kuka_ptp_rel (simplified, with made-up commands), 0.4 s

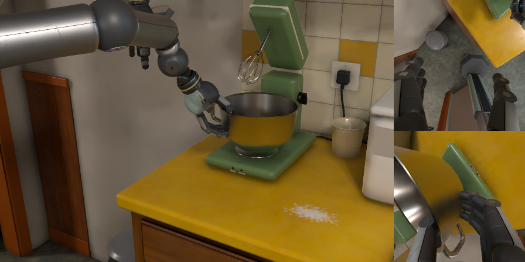R joints 95 -12 -110 60 -61 -18 -23, 694 130 123, 57 5 -82, -82 -8 -57, 1, tips 0 -8 144, 23 8 146, 0 11 146, -23 7 146. L joints -36 137 41 108 -72 32 -126, 504 312 285, 0 0 -100, 0 -100 0, 126, tips 0 76 145, 23 -74 147, 0 -74 147, -23 -74 147. Torso joints 841. Camera 384 -1066 618, 18 91 -38, 98 -20 -3

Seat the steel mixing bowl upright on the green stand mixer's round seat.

R: PTP_REL {A1 -0.59, A2 -2.17, A3 -0.25, A4 -3.79, A5 0.40, A6 1.00, A7 -1.30}
R: GRIP(0.0)
